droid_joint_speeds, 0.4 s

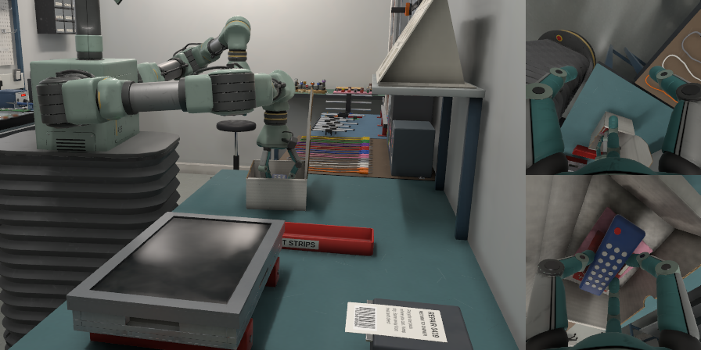R joints 95 10 -95 89 -118 105 46, 488 21 49, 0 0 -100, -100 -1 0, 46, tips 0 -38 147, 24 14 145, -23 14 145. L joints 112 72 -84 121 -124 141 53, 353 369 191, 0 0 -100, 56 83 0, 112, tips 0 64 147, 55 -32 146, -55 -31 147. Torso joints 266. Base. Camera 539 -1357 404, -6 97 -24, 100 6 1

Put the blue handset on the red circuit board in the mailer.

[0.00, 0.00, 0.00, 0.00, 0.00, 0.00, 0.00, 0.79, 0.000, 0.000, 0.000, 0.000, 0.000, 0.000, 0.000, 0.000, 0.000, 0.00, 0.00, 0.00, 0.00, 0.00, 0.00, 0.00, 0.21, 0.000, 0.000, 0.000, 0.000, 0.000, 0.000, 0.000, 0.000, 0.000, 0.000, 0.000, 0.000, 0.000]
